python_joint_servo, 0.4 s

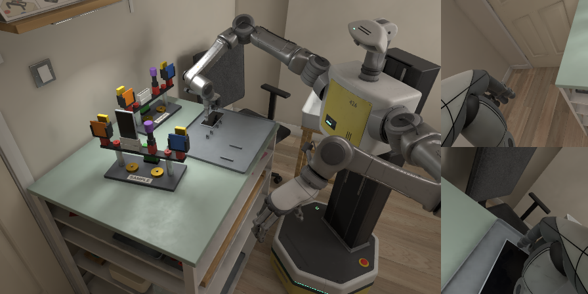R joints 97 83 -120 94 -85 93 -19, 464 -513 40, 0 0 -100, -74 -68 0, 75, tips 9 -11 133, 16 113 134, 6 47 82, -11 44 74. L joints 66 86 -48 126 72 -76 60, 604 339 233, 0 0 -100, -100 0 0, 104, tips 9 10 133, 25 -112 135, 6 -113 135, -11 -113 131. Torso joints 625. Base. Camera 936 763 872, -30 -73 -61, -93 38 0
right.servo_j([1.687, 1.444, -2.097, 1.647, -1.482, 1.626, -0.338])
right.gripper.move(0.075)
right.move_thumb(0.009, -0.011, 0.133)
right.move_index(0.016, 0.113, 0.134)
right.move_middle(0.006, 0.047, 0.082)
right.move_ring(-0.011, 0.044, 0.074)
left.servo_j([1.146, 1.501, -0.843, 2.207, 1.263, -1.329, 1.044])
left.gripper.move(0.104)
left.move_thumb(0.009, 0.010, 0.133)
left.move_index(0.025, -0.112, 0.135)
left.move_middle(0.006, -0.113, 0.135)
left.move_ring(-0.011, -0.113, 0.131)
torso.move(0.625)
base.move(0.000, 0.000, 0.000)

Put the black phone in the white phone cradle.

right.servo_j([1.675, 1.447, -2.090, 1.610, -1.421, 1.650, -0.275])
right.gripper.move(0.073)
right.move_thumb(0.009, -0.008, 0.134)
right.move_index(0.016, 0.111, 0.135)
right.move_middle(0.006, 0.047, 0.081)
right.move_ring(-0.011, 0.043, 0.072)
